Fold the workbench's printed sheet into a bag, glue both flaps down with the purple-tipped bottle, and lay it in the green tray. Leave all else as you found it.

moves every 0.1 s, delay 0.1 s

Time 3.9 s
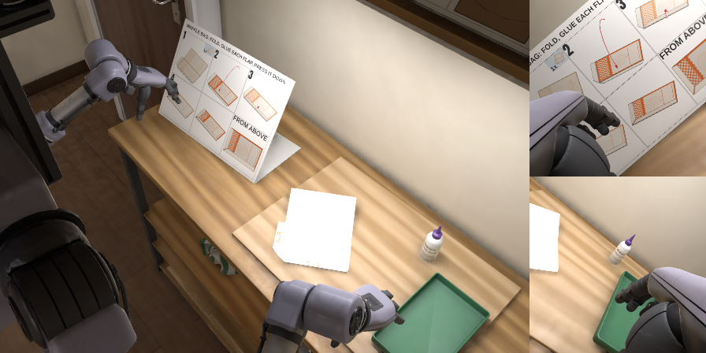C548 R540719358500600500576500565096t515488623i526605624m505606625r484606622l460602603e474695280 L425719513500600500424500436096t515512623i526395624m505394625r484394622l460398603e347704453

hold
Rt507504501i500503499m500501500
Rt537527501i501509496m500509499r500504499
Rt558557487i503525486m500522495r499514495l499505497
Rt552583467i504532477m500539482r497528485l498510493
Rt512589453i503529477m500536479r497531480l496517486
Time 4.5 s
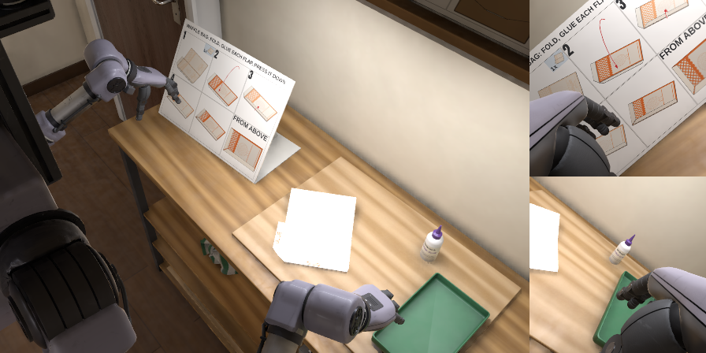C548 R540719358500600500576500565090t550510624i527614621m505616624r483611621l460603603e474695280 L425719513500600500424500436096t515512623i526395624m505394625r484394622l460398603e347704453

Rt487564463i502518482l496517484
Ri501505495m500507493r499509492l498508492
Rt492508496i500502498m500499501r500503497l499502497
Rt495497506i499492507m500474517r501489509l500499501
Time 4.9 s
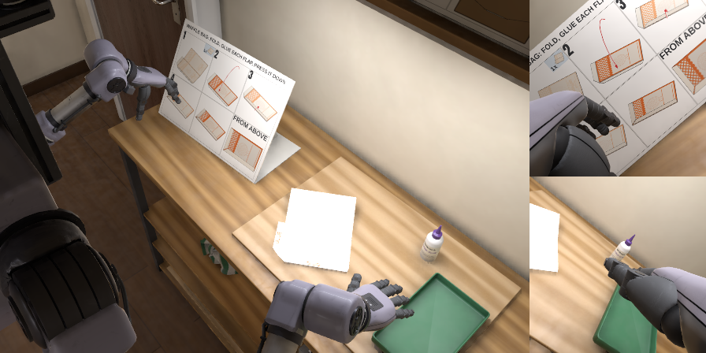C548 R540719358500600500576500565032t564598577i530641600m505651604r480641601l456621587e474695280 L425719513500600500424500436096t515512623i526395624m505394625r484394622l460398603e347704453

Rt490490513i498481515m500417515r506441520l505477515
Rt480484516i497474518m500394474r509402493l514434510
Rt475483512i498482512m500419446r507411452l517418477
Rt482488506i499490505r503453439l511441453
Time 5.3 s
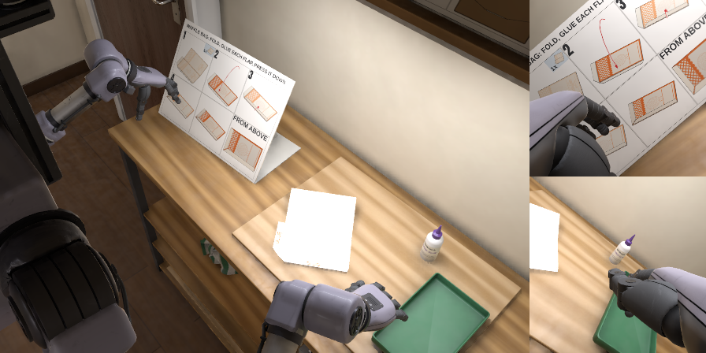C548 R540719358500600500576500565000t552591588i528624614m505572620r486585620l462595603e474695280 L425719513500600500424500436096t515512623i526395624m505394625r484394622l460398603e347704453

Ri499493503l504478459
Rt497496502m500500493
Rt498498501m500501494r500500496l500500495
R501501504l500501496
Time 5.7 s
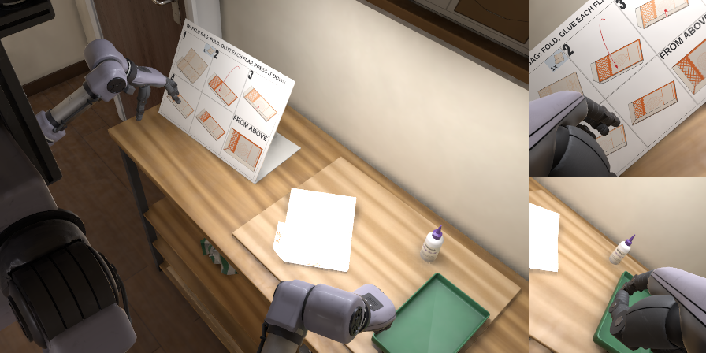C548 R540719358500600500576500565000t534579595i527611621m505540568r489538560l473535558e474695280 L425719513500600500424500436096t515512623i526395624m505394625r484394622l460398603e347704453

R502503511501501499500r500500499
R504506522501502498500t500500499
R506510534501503498500t500500499
R508513546502503499500
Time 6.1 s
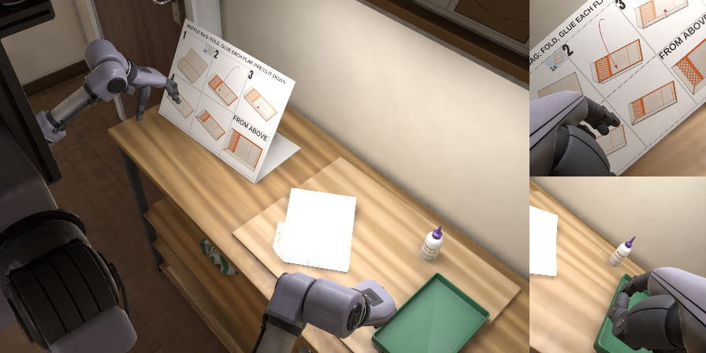C548 R542721362501600501577498563000t533578595i526610621m505541564r489537558l473536555e471703290 L425720513500600500424500435096t515512623i526395624m505394625r484394622l460398603e347704453

R510515553502502499500
R511516556501499499500
R511516559500497500500
R511516560500494501500
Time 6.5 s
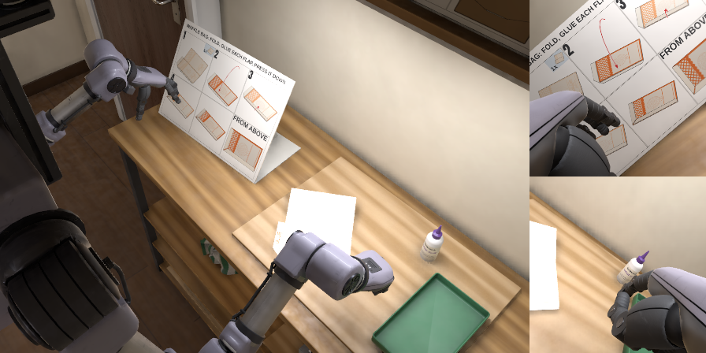C548 R546727384502600504579496562000t533578594i526610621m505541564r489537558l473536555e465713326 L425719513500600500424500435096t515512623i526395624m505394625r484394622l460398603e347704453

R511516558500491501500
R512516558499488501500
R512516559499486500500
R511515555499485499500
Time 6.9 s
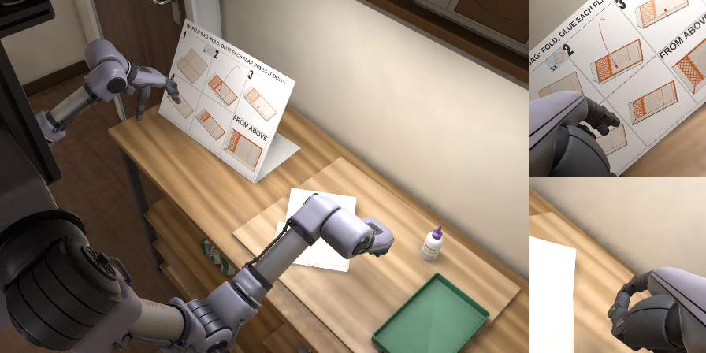C548 R551734410499600503570499571000t533578594i526610621m505541564r489537558l473536555e469707351 L425719513500600500424500435096t515512623i526395624m505394625r484394622l460398603e347704453

R509513547499485499500
R507510536499487499500
R505507525499491498500
R502504513500495498500
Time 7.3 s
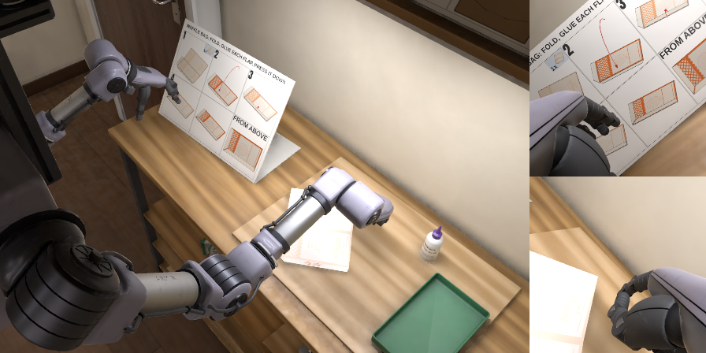C548 R555740430499600500553501585000t533578594i526610621m505541564r489537558l473536555e477696366 L425719513500600500424500435096t515512623i526395624m505394625r484394622l460398603e347704453

hold
hold
hold
R501501500
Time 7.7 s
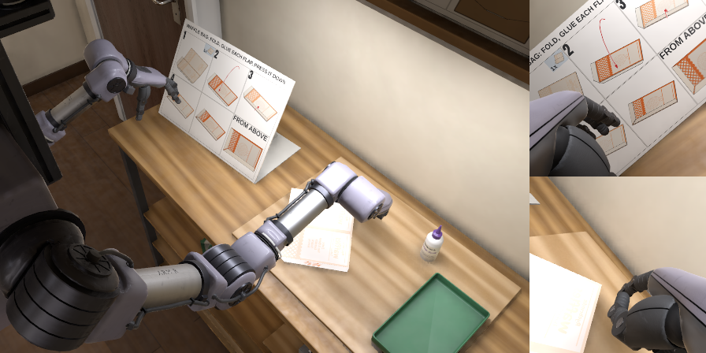C548 R556741434500600500549500587000t533578594i526610621m505541564r489537558l473536555e478694368 L425719513500600500424500435096t515512623i526395624m505394625r484394622l460398603e347704453

R500506500
R499511499
R498520500500499500500
R497525501500498500500
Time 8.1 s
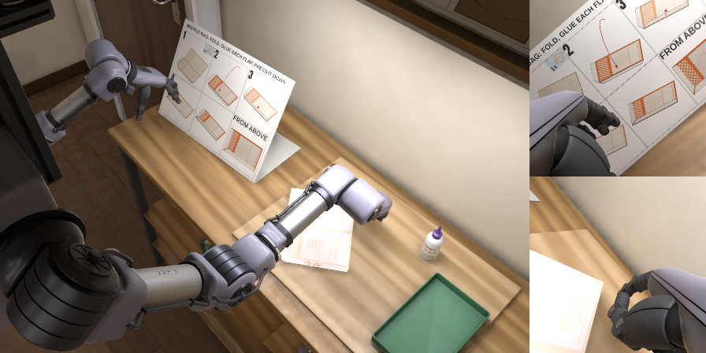C548 R556743434500600500549500587000t533578594i526610621m505541564r489537558l473536555e478694368 L425719513500600500424500435096t515512623i526395624m505394625r484394622l460398603e347704453

R491517505500494500500
R485505509500490500500
R483500512500488500500
R483500513500487500500
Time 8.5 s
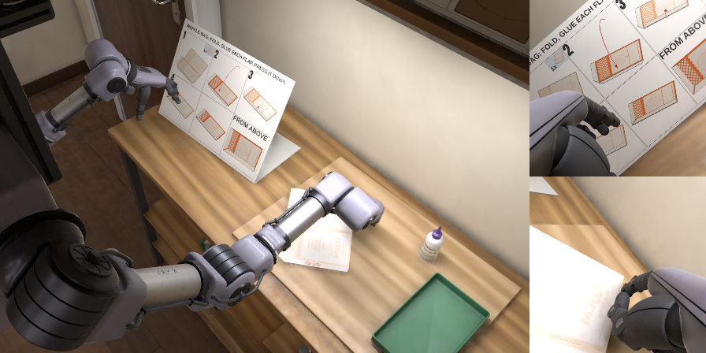C548 R552750436500600500541500591000t533578594i526610621m505541564r489537558l473536555e478694368 L425719513500600500424500436096t515512623i526395624m505394625r484394622l460398603e347704453

R483500512500486500500
R483500510500487500500
R482500510500487501500
R481500509500487501500
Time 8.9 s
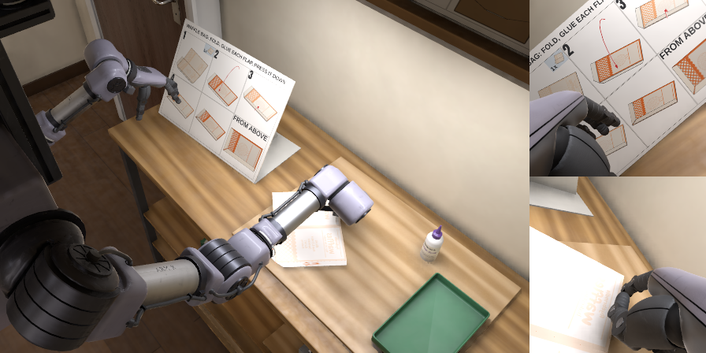C548 R544750441501600500522500598000t533578594i526610621m505541564r489537558l473536555e476694371 L425719513500600500424500436096t515512623i526395624m505394625r484394622l460398603e347704453

R482500507500487500500
R483500506501486500500
R486500504500487500500
R488499504500487500500
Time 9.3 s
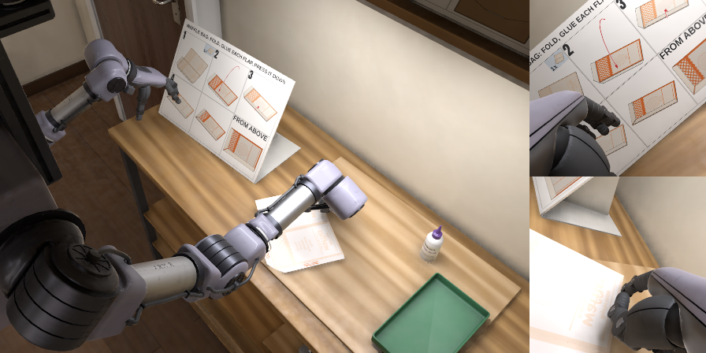C548 R536750444500600500501500600000t533578594i526610621m505541564r489537558l473536555e475693372 L425719513500600500424500436096t515512623i526395624m505394625r484394622l460398603e347704453

R488500504500487501500
R488500503500487501500
R488500502500486500500
R488500502500486500500
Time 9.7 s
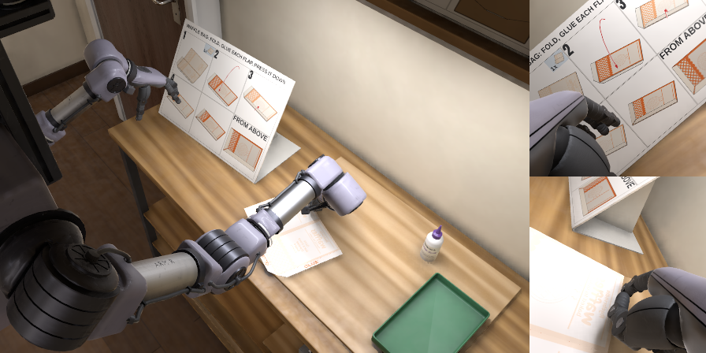C548 R531750446500600500482500598000t533578594i526610621m505541564r489537558l473536555e476691374 L425719513500600500424500435096t515512623i526395624m505394625r484394622l460398603e347704453

R488500502500487501500
R489499501500487501500
R490500501500488500500
R492500501500490500500
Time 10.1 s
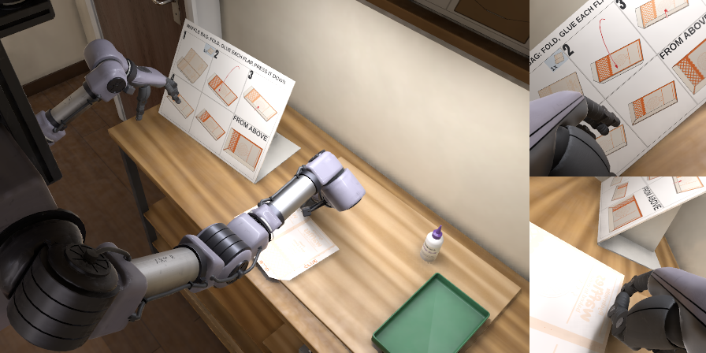C548 R526750447500600500461500592000t533578594i526610621m505541564r489537558l473536555e477689376 L425719513500600500424500435096t515512623i526395624m505394625r484394622l460398603e347704453

R494500501499492500500
R497499500500495500500
R500494499500498500500
R503488499
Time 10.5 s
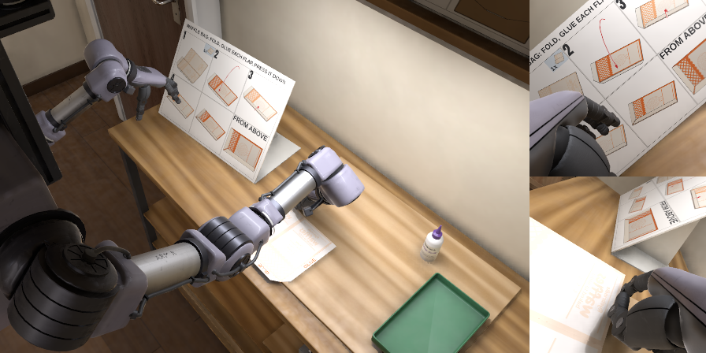C548 R523750447500600500450500587000t533578594i526610621m505541564r489537558l473536555e477687378 L425719514500600500424500435096t515512623i526395624m505394625r484394622l460398603e347704453

R507480499
R509474499
R508477499500501501500
R506484499
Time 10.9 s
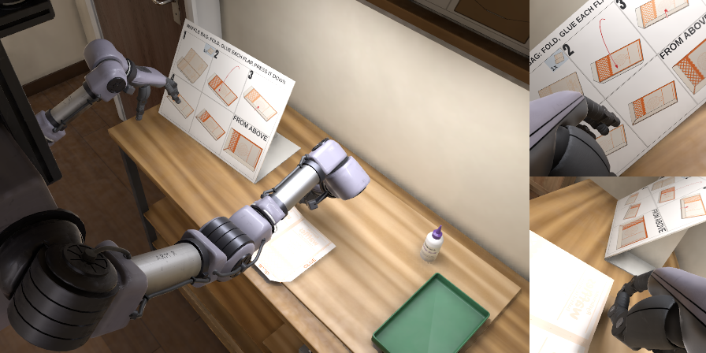C548 R526742447501600500450500587000t533578594i526610621m505541564r489537558l473536555e478687377 L425719513500600500424500436096t515512623i526395624m505394625r484394622l460398603e347704453

R502493500
R500498500
hold
hold
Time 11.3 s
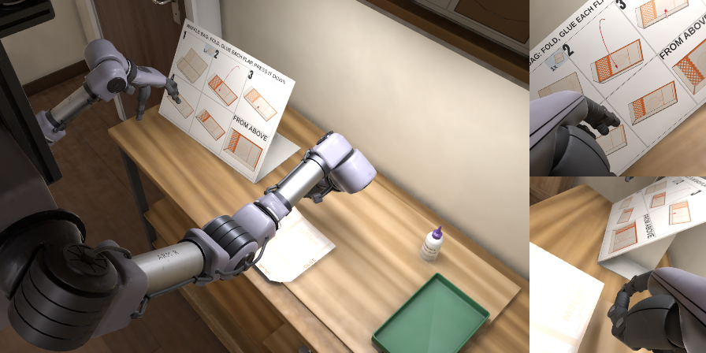C548 R527738446500600500451500587000t533578594i526610621m505541564r489537558l473536555e479686378 L425719513500600500424500435096t515512623i526395624m505394625r484394622l460398603e347704453

R496502498 L500503493499504501500
R490503494502499502500 L499507483499510503500
R481506489504498504500 L498514469498519505500
R475508484505497505500 L499519458497526505500
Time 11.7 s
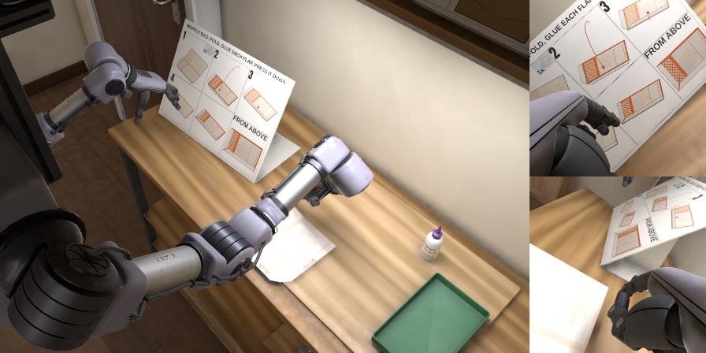C548 R524739445498600502450497586000t533578594i526610621m505541564r489537558l473536555e478688376 L425722508497600499417497444096t515512623i526395624m505394625r484394622l460398603e346704452

R467509480506496506500 L498522449497531504500
R462509476507495507500 L497524444498535503500
R459508473507494507500 L496526441498537500500
R460506473507494507500 L496525441497536498500
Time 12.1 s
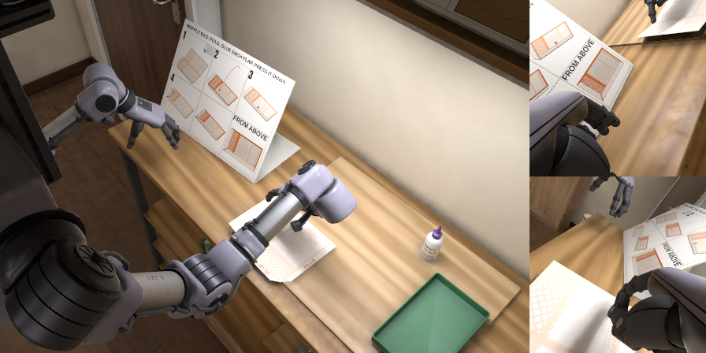C548 R508742436489599512445484582000t533578594i526610621m505541564r489537558l473536555e467701367 L423732486490600500401490490096t515512623i526395624m505394625r484394622l460398603e343708443

R465504477506495506500 L496523446498533496500
R473503481505495504500 L497520453498529494500
R481502486504496503500 L498515464498522494500
R488501491502498502500 L498510477499514496500
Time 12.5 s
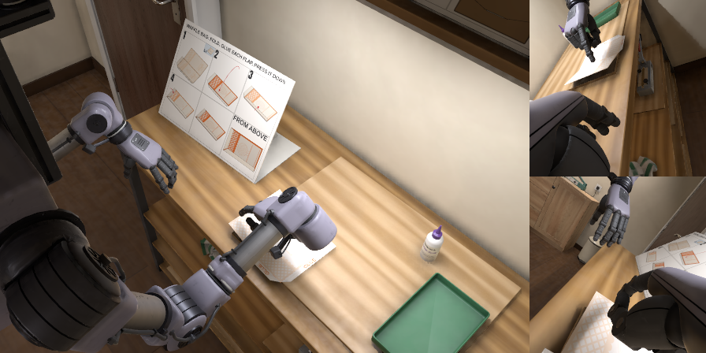C548 R494744427481596519440473576000t533578594i526610621m505541564r489537558l473536555e456710356 L422741463497600501407497537096t515512623i526395624m505394625r484394622l460398603e339711429

R494500497 L499505490499507498500
hold
hold
hold
